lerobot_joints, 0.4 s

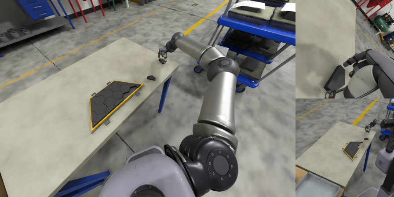R joints 107 50 59 58 -69 -45 -4, 653 -339 23, 0 0 -100, 99 12 0, 40, tips 13 3 104, 13 76 106, 5 36 63, -8 34 55. Torso joints 676. Base. Head -21 58. Camera 116 -27 474, 50 -19 -85, -36 -93 0
{"j1.pos": 107.2, "j2.pos": 49.6, "j3.pos": 59.4, "j4.pos": 58.2, "j5.pos": -69.0, "j6.pos": -44.6, "j7.pos": -3.8, "grip.pos": 50, "thumb_x.pos": 12.5, "thumb_y.pos": 3.3, "thumb_z.pos": 104.4, "index_x.pos": 12.8, "index_y.pos": 75.5, "index_z.pos": 105.5, "middle_x.pos": 5.2, "middle_y.pos": 36.3, "middle_z.pos": 62.5, "ring_x.pos": -8.1, "ring_y.pos": 33.8, "ring_z.pos": 55.4, "t1.pos": 676.0, "forward.pos": 0.0, "left.pos": 0.0, "turn_left.pos": 0.0, "pan.pos": -20.8, "tilt.pos": 57.9}

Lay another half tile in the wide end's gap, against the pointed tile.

{"j1.pos": 106.4, "j2.pos": 49.6, "j3.pos": 59.4, "j4.pos": 58.1, "j5.pos": -68.6, "j6.pos": -43.7, "j7.pos": -4.5, "grip.pos": 24, "thumb_x.pos": 12.4, "thumb_y.pos": 11.2, "thumb_z.pos": 104.4, "index_x.pos": 12.7, "index_y.pos": 66.7, "index_z.pos": 105.5, "middle_x.pos": 5.2, "middle_y.pos": 36.3, "middle_z.pos": 61.6, "ring_x.pos": -8.1, "ring_y.pos": 33.8, "ring_z.pos": 54.7, "t1.pos": 676.0, "forward.pos": -0.1, "left.pos": 0.1, "turn_left.pos": 0.0, "pan.pos": -20.7, "tilt.pos": 57.8}
